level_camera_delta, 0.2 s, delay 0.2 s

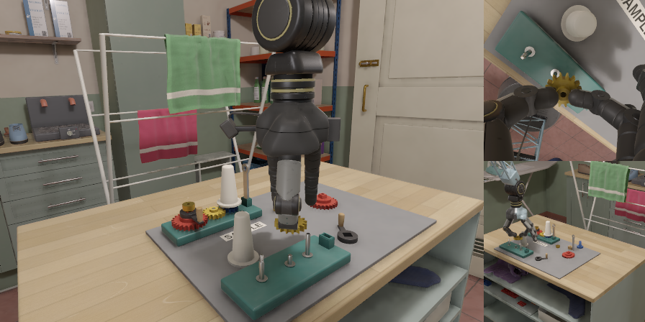R 69 203 420, 0 100 0, 22 0 98, 11, tips 0 -19 158, 30 95 176, 0 15 160, -30 95 176. Camera 1163, -1 26 97, 100 3 0

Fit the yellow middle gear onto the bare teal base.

R499530486500491500489t500506497i500500500m500492496r500500500
